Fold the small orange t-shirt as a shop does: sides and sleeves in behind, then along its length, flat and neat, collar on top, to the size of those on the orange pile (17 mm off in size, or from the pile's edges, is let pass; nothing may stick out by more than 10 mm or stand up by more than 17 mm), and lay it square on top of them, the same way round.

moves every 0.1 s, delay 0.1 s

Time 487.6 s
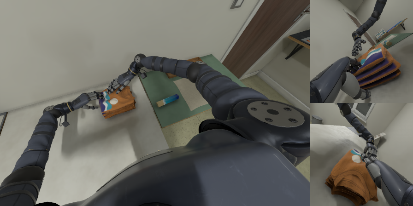C560 R453637348486597482411480460029t556604574i527644597m504653602r482645598l460623585e549583335 L410645332549579538438562452074t515497624i521409625m504408625r487408622l472407608e394606232 E475560

R500502500500500501500 L497500498i500501501
L497500499m500502500
L498501499
R500500500
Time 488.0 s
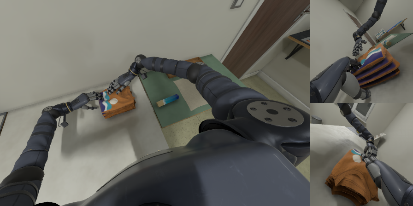C560 R453638348485597482411479460029t556604574i527644597m504653602r482645598l460623585e549583335 L409645331549579538438562452073t515497624i521409626m504408625r487408622l472407608e394606232 E475560

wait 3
Lm500502500
L499501499
Li499502499
hold
hold
Lm500503501
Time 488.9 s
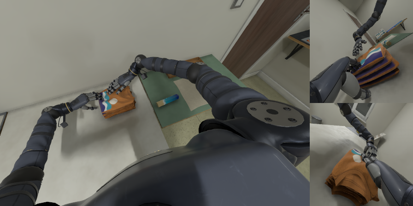C560 R453638348485597482411479460029t556604574i527644597m504653602r482645598l460623585e549583335 L408646331549579538438562452072t515497624i520410625m504409625r487408622l472407608e394606232 E475560

hold
R500502500 L500501500i501500500
R500504500 Li501499501
R500507500499500501500
R499510500 L500502500m500503499
R499511500499500501500
